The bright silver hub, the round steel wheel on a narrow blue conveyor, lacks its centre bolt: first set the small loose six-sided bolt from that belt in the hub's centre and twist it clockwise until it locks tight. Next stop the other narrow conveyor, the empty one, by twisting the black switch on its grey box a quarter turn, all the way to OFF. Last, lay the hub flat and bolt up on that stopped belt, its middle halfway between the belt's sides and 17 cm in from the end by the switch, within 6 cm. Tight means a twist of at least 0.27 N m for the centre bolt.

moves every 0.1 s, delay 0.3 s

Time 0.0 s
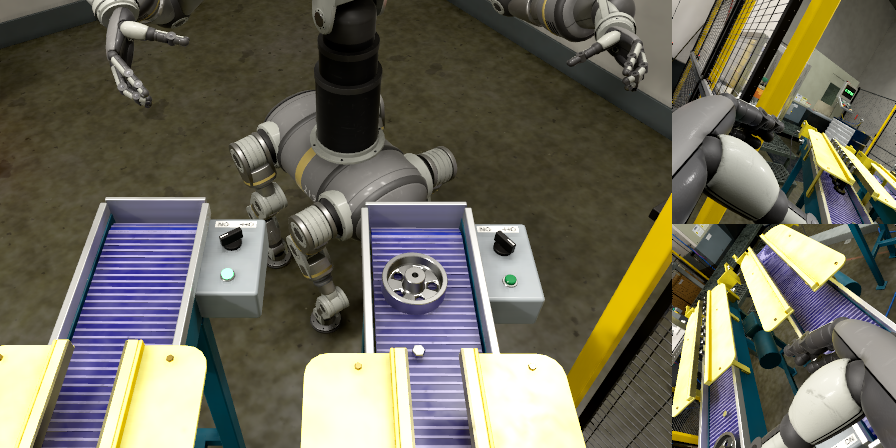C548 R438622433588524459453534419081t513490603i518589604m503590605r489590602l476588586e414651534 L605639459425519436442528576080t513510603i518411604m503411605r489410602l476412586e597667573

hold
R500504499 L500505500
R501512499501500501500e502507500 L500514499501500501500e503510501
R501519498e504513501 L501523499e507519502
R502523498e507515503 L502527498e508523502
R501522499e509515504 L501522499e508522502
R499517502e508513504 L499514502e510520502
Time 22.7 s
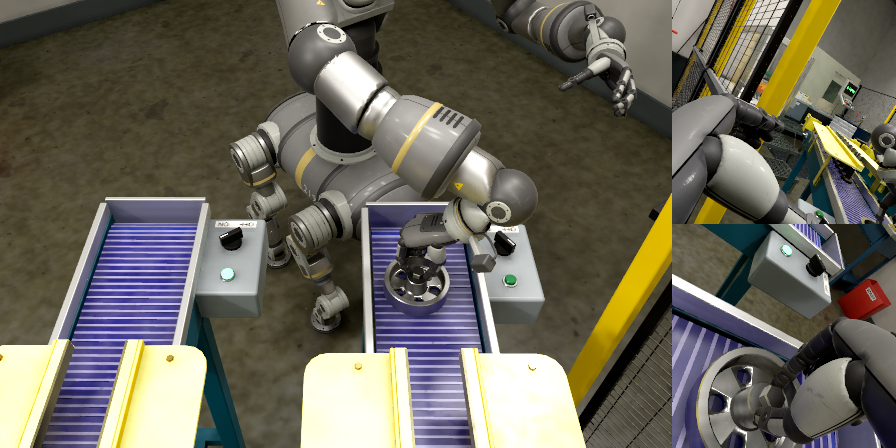C548 R529681389500600500403500524013t515520604i514555606m506537554r491536547l482535543e493616429 L605652459425519436442528576080t513510603i518411604m503411605r489410602l476412586e603679575

R500499500500446499500m500500504r500501503
R500500500500447499500r500500502l500500501e464485499
R500500500500447500500r500500502l500500501
R501500500500446500500l501500501
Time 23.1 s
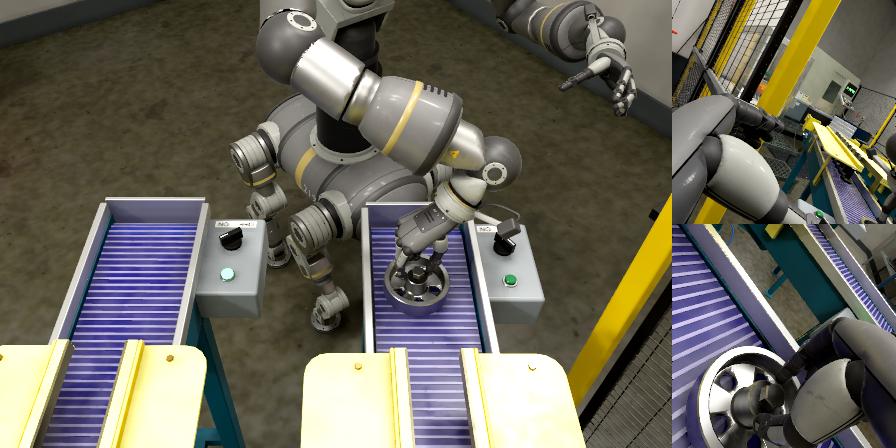C548 R530681388500600500409500458017t513518604i513559606m506536560r491535552l482533546e484611427 L605652459425519436442528576080t513510603i518411604m503411605r489410602l476412586e603679575

R500499500500446500500r500500501l501500501e459492507
R499500500500447500500r500499501l501500501
R500500500500447500500l500500501e462495510
R500501500501448500500l500500502
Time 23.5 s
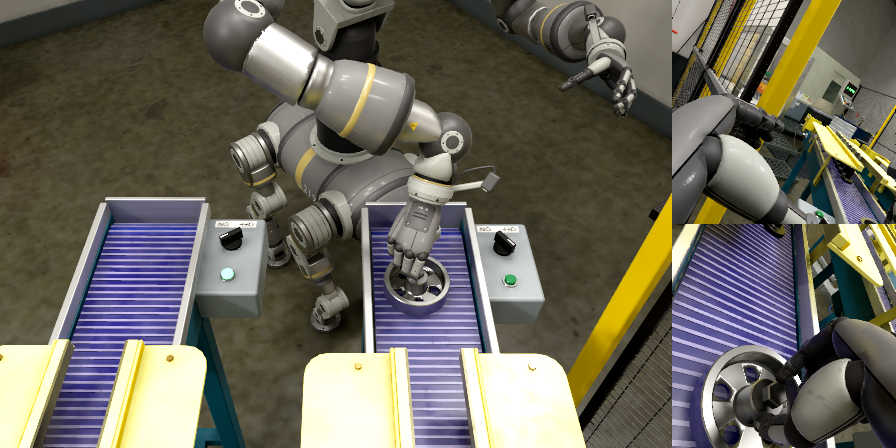C548 R530681388500600500478500402016t513519604i513559606m506536562r491535554l482533548e463606429 L605652459425519436442528576080t513510603i518411604m503411605r489410602l476412586e603679575

R500500499501450499500e477492508
R499499499501459499500
R500498498500471499500
R500500498500476499500
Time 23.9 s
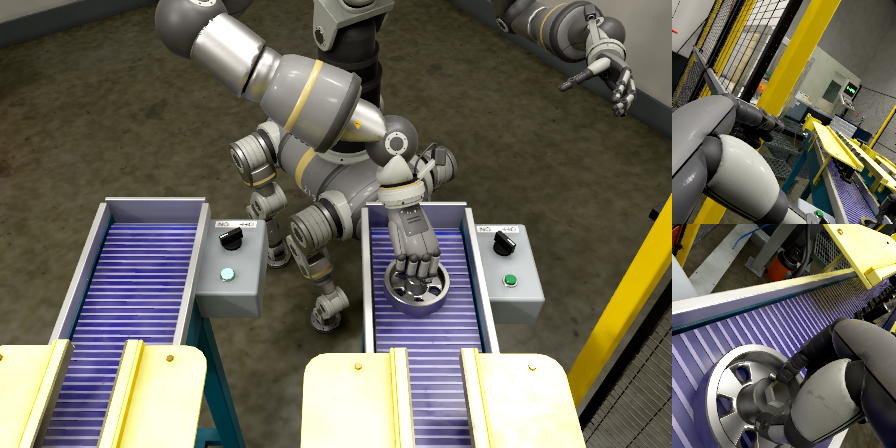C548 R530681389499600500546501411016t513519604i513559606m506536562r491534555l482533549e452604432 L605652459425519436442528576080t513510603i518411604m503411605r489410602l476412586e603679575

R500501499500477500500
R500499498500477500500
R500499499500476500500e497515500
R500500500500475500500e495525501
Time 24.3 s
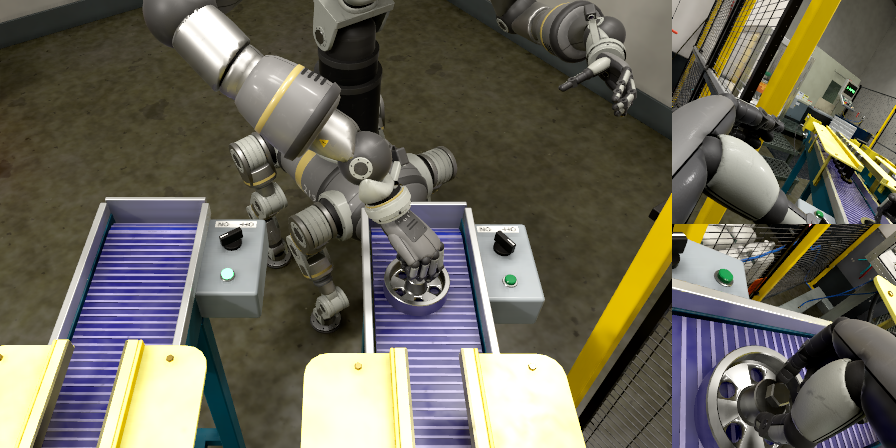C548 R530681389500600500583500444016t513519604i513559606m506536562r491534555l482533550e448601433 L605652459425519436442528576080t513510603i518411604m503411605r489410602l476412586e603679575

R499501500500474500500
R500500500500473500500e504524499
R501499500500465500500e512530497
R500500500500457500500
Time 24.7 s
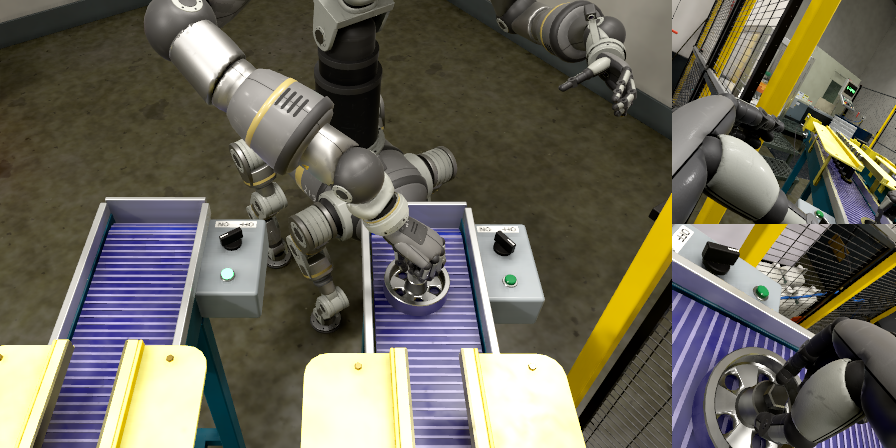C548 R530681388500600500596500473016t513519604i513559606m506536562r491534555l482533550e447607433 L605652459426519436442528576080t513510603i518411604m503411605r489410602l476412586e603679575

R500500499500451500500
R501499499499448500500
R501500500500446500500
R500500500500446500500
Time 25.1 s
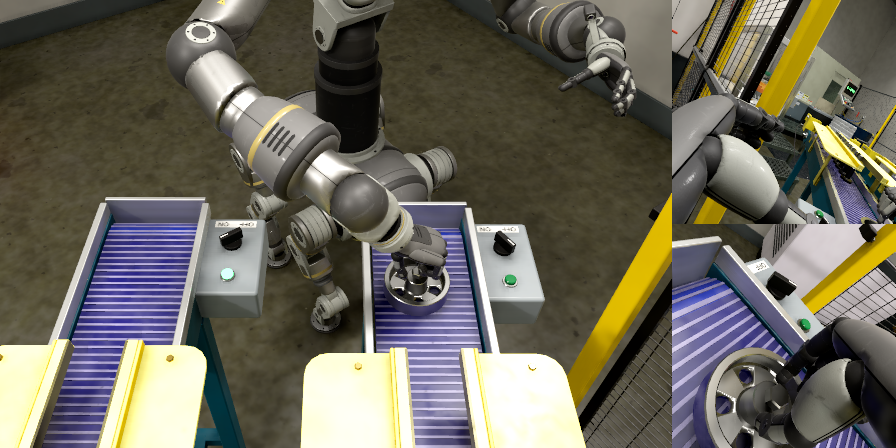C548 R530680388500600500596500528016t513519604i513559606m506536562r491534555l482533550e453617432 L605652459426519436442528576080t513510603i518411604m503411605r489410602l476412586e603679575

R500500500500446500500e567498498
R500499500499446501500
R501497499499453501500
R500499499499465501500
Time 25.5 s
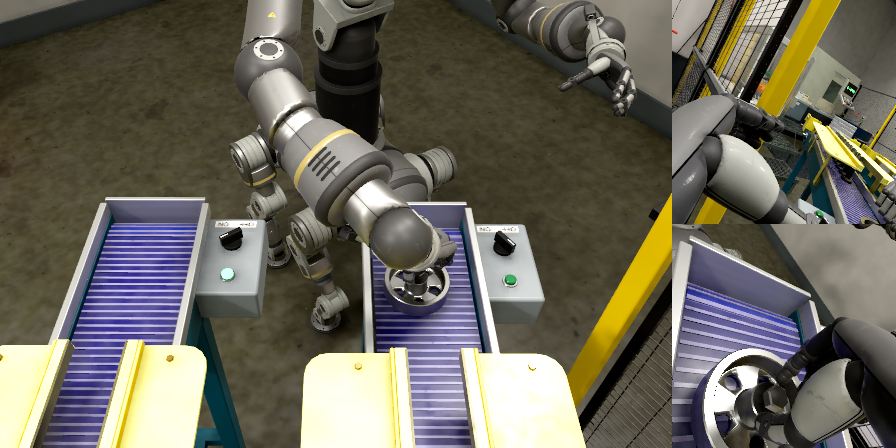C548 R530681388501600501546499589016t513519604i513559606m506536562r491534555l482533550e476622428 L605652459426519436441528576080t513510603i518411604m503411605r489410602l476412586e603679575

R499499498499479501500
hold
R500499499499498501500 L500500500
hold
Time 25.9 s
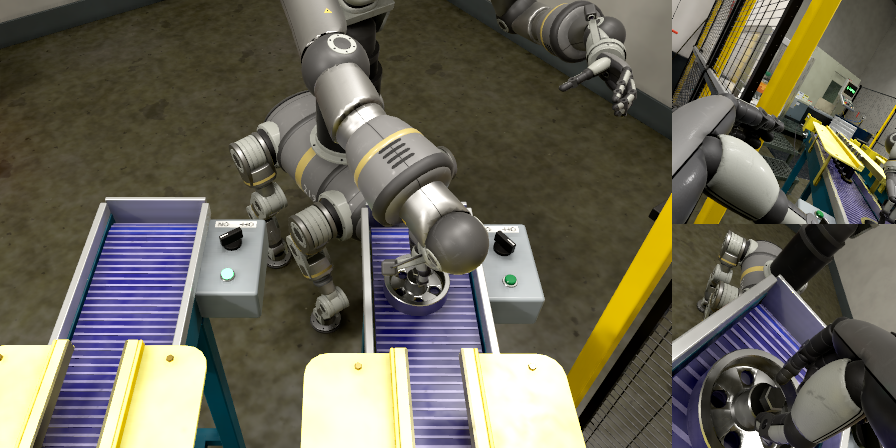C548 R530680388501600501487499599016t513519604i513559606m506536562r491534555l482533550e499621431 L605652459425519436441528576080t513510603i518411604m503411605r489410602l476412586e603679575

R500500500i500498499
R500500500500503500500t500503500i500495499
R501500499500507500500t500504500i500495500
R500500499500506500500t500504500
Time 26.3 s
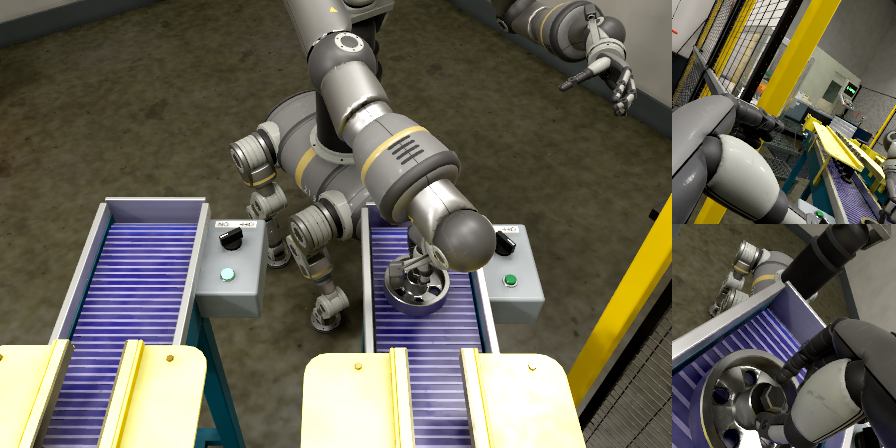C548 R530680388500600500482500598016t513519604i513559605m506536562r491534555l482533550e501621431 L605652459425519436442528576080t513510603i518411604m503411605r489410602l476412586e603679575

R501500500500503500500t500504500i500497500
Rt500504500i500495500
hold
Rt500503500i500501500
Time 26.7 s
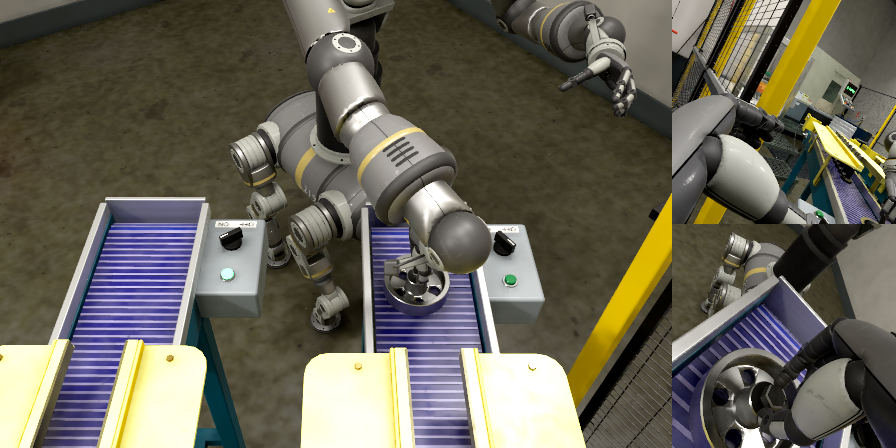C548 R530680388500600500490500599009t513523604i513554605m506536562r491534555l482533550e501621431 L605652459425519436442528576080t513510603i518411604m503411605r489410602l476412586e603679575

hold
Rt500508498i501489497m500500499
Rt502519493i504477491m500500497r500500498l500500498
Rt503529486i506468484l501500498
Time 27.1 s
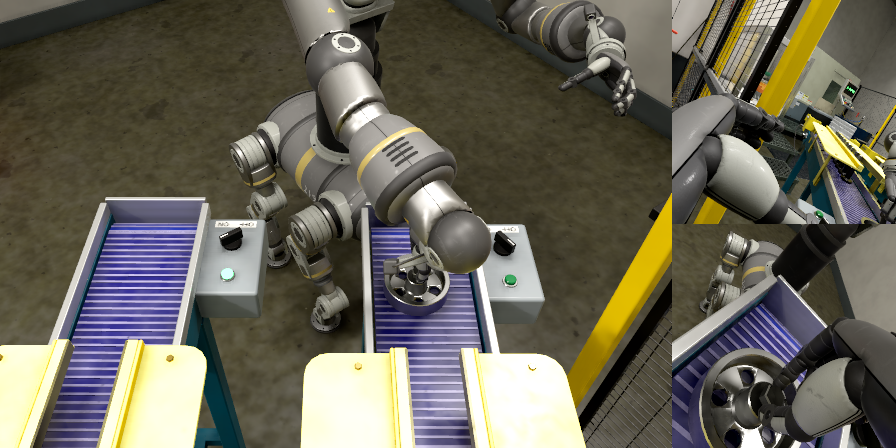C548 R530680388500600500490500600007t513526604i513554606m506536562r491534555l482533550e501621431 L605652459425519436442528576080t513510603i518411604m503411605r489410602l476412586e603679575

R500500500500501500500m500500497r500500497
R500500500500508500500t503529486i506469484m500500497l501501498
R500500500500518500500r500500498
R499500499499532500500t504529485m500500497r500500498l500500498e461497493
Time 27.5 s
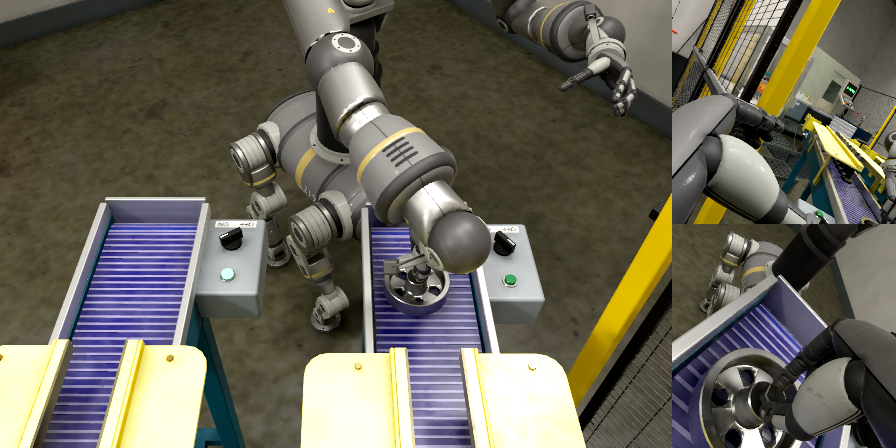C548 R530680388500600500491500600003t513528604i513551605m506537559r491534553l482533548e500621431 L605652459425519436442528576080t513510603i518411604m503411605r489410602l476412586e603679575

R500501499499545500500
R499501500500552500500t508529485m500500497r500500498l500500498
R499500500501554500500e434497502
R500500500500554499500t513529486i505472484r500501498l500501498
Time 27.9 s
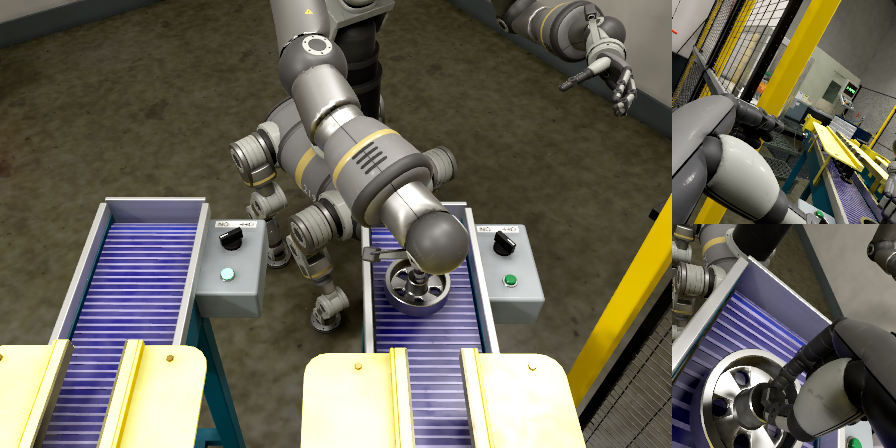C548 R530680388500600499535501594003t507528604i514550605m506537556r492534551l482533546e485621428 L605652459425519436442528576080t513510603i518411604m503411605r489410602l476412586e603679575

R500500500500554499500t515529485m500501499r500501498
R499500500500550499500e454490511
R499500499500545500500
R499500500499541500500e475483508
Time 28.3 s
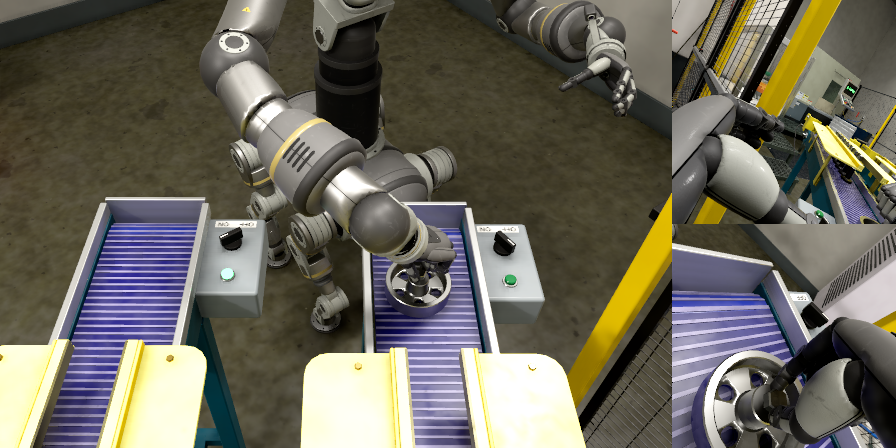C548 R530680388499600500587501549002t505528603i514549605m506537554r492534549l482534544e464620429 L605652459425519436442528576080t513510603i518411604m503411605r489410602l476412586e603679575

R499500500499536500500t514530485i505473485m500500499r500501499l500501499
R499500500500532500500
R500500500500529500500
R500500501499528500500e498487500
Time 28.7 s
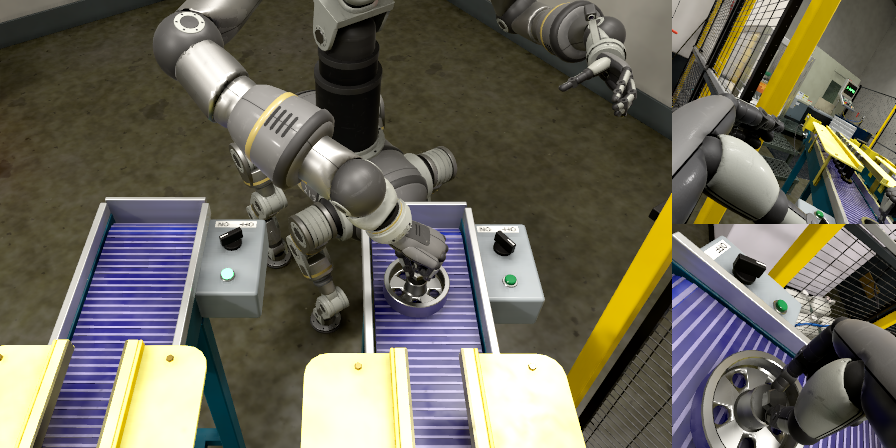C548 R530680388499600500599501485004t508527603i514549605m506538553r492535548l482534543e449614433 L605652459425519436442528576080t513510603i518411604m503411605r489410602l476412586e603679575

R500501501499529500500
R501501501500529500500
R500500500500529500500
R501500500500534500500e510502496
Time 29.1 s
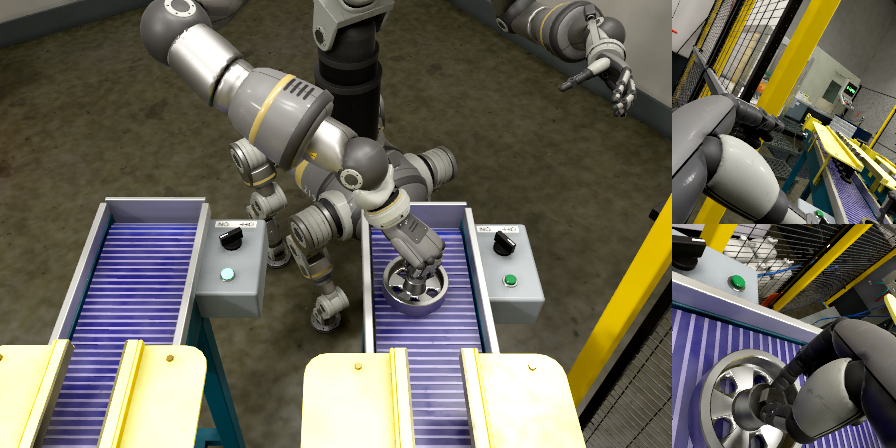C548 R530680388500600500583500444005t512526604i514549605m506538552r492536547l482535543e445609434 L605652459425519436442528576080t513510603i518411604m503411605r489410602l476412586e602679575

R501500500500542501500t508532484r500501499
R501500500500547501500t508531485
R501501499499551501500e534504489
R501500499499553501500
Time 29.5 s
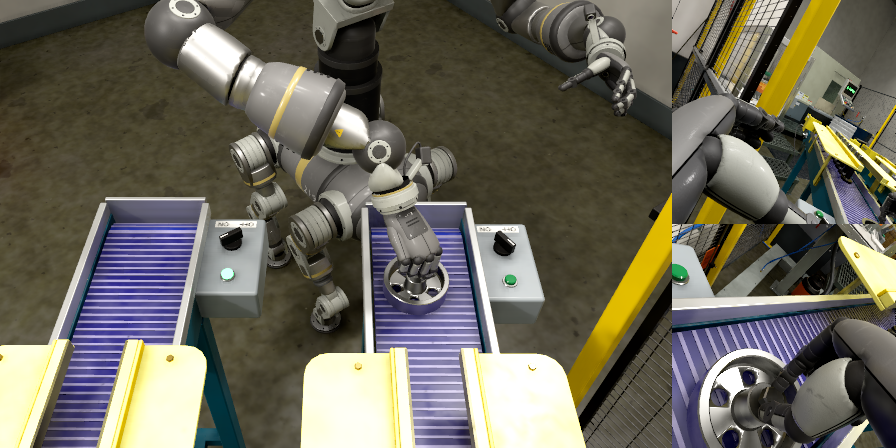C548 R530680388500600501547500412005t514526604i514549605m506538552r492536547l482535543e447609434 L605652459426519436442528576080t513510603i518411604m503411605r489410602l476412586e603679575

R501500499500554501500
R500500500500554501500e544507492
R500500500500554501500t503532484
R500500500500554501500
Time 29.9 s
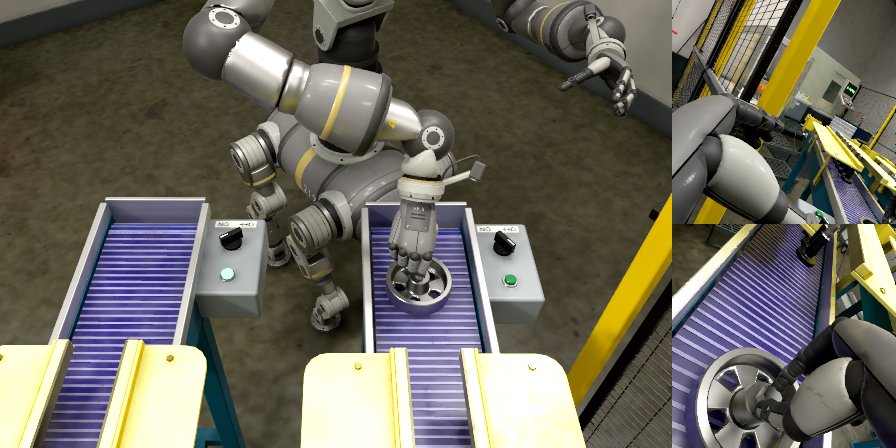C548 R530680388501600500463500407004t518526604i514549605m506537552r492536547l482535542e464612429 L605652459425519436441528576080t513510603i518411604m503411605r489410602l476412586e602679575

R499500500501554501500e540510501
R499500500500554501500t501531484
R500500500500554501500e535510504
R500500501500548500500e530502503
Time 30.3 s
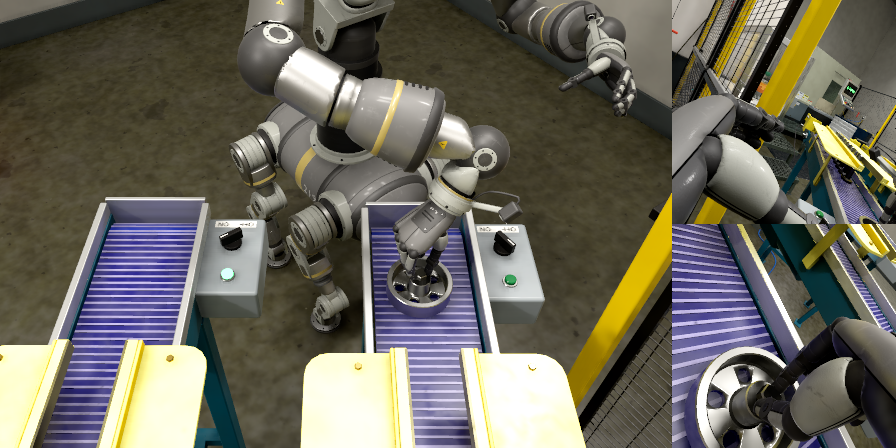C548 R530680388501600500407501463004t518527604i513549605m506537552r492536547l482535542e482616428 L605652459426519436441528576080t513510603i518411604m503411605r489410602l476412586e603679575

R500500500500537500500e523496503
R499500500500524500500t501530486
R499500500500511500500
hold
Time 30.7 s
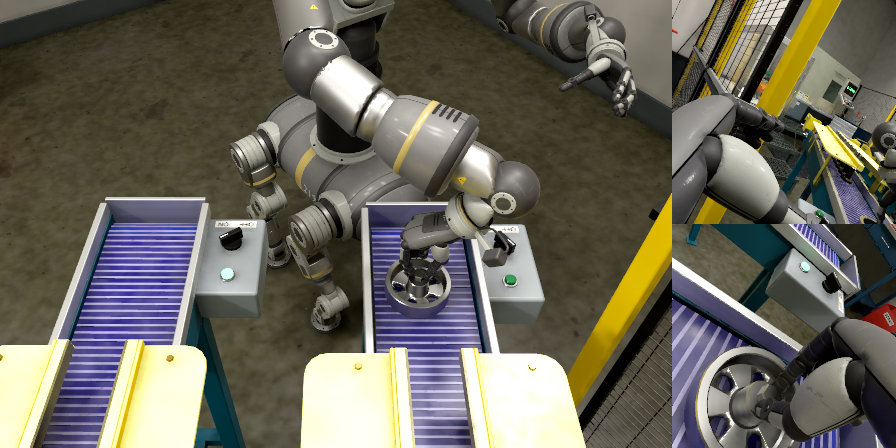C548 R530680388500600500403500526004t517527604i513549605m506537552r492536547l482535542e493619429 L605652459425519436441528576080t513510603i518411604m503411605r489410602l476412586e603679575

hold
Rt501518493i503484493
R500500500t500502500i500498500
Rt500499500i499500500
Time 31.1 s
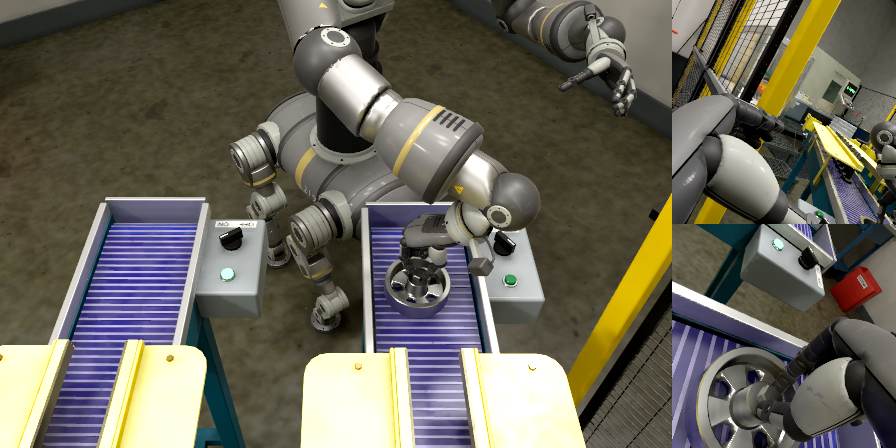C548 R530680388500600500409500541005t516526604i513549605m506537552r492536547l482535542e496618430 L605652459425519436442528576080t513510603i518411604m503411605r489410602l476412586e603679575

Ri499500500
Rt500500499i500500499
R500500500500498500500t500500499i500501499
R500500500500489500500t500496499i500504499
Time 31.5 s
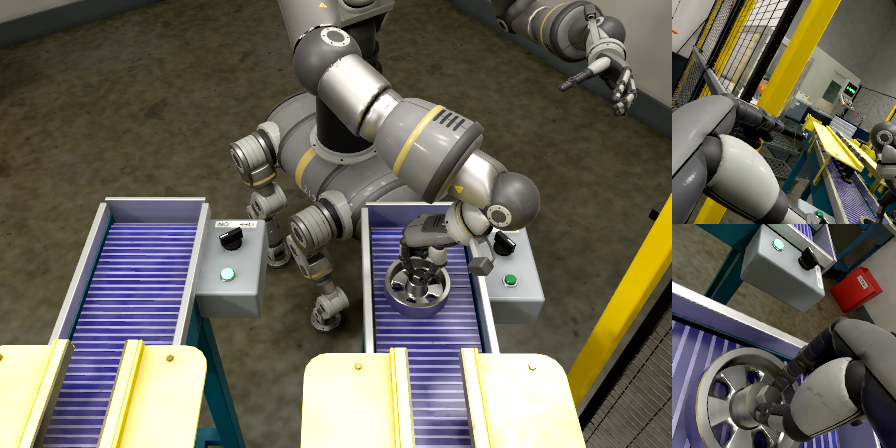C548 R530680388500600500409500541008t516524605i513551606m506537552r492536547l482535542e496618430 L605652459425519436442528576080t513510603i518411604m503411605r489410602l476412586e603679575

R500500500500477500500t498494500i500509500m500499504r500499504l500499503
R500500500500463500500t497495501i499507501m500499503r500499503l500499502e481488496
R500500500500452500500t497498501m500499507r500498506l501498505
R500499500500447500500r500500503l500499502
